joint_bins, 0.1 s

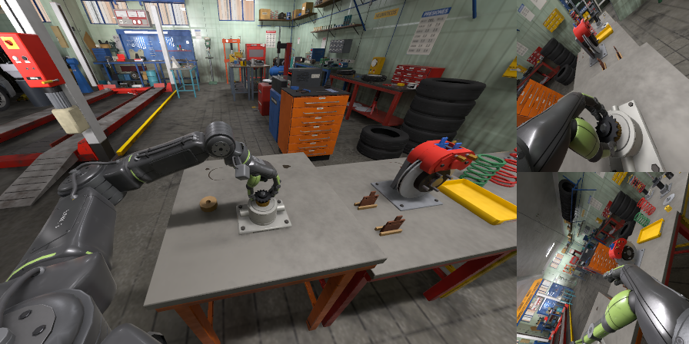R joints -5 49 68 128 105 -75 90, 324 -368 320, 44 89 7, 89 -42 -19, 96, tips 15 -12 123, 21 106 124, 4 106 125, -13 107 122, -28 104 102. L joints 79 58 -65 116 83 -71 12, 461 175 102, 2 2 -100, -72 69 0, 47, tips 16 -14 124, 24 -76 125, 6 -76 125, -10 -42 56, -22 -42 51. Torso joints 330. Base. Head 23 36. Camera 101 34 465, 74 32 -59, 40 -92 0

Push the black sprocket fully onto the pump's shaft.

128 128 128 128 128 128 128 255 128 128 128 128 128 128 128 128 128 128 128 128 128 128 128 128 128 128 128 128 128 128 86 128 128 128 128 128 128 128 128 128 128 128 128 128 128 128 128 128 128 128 128 128
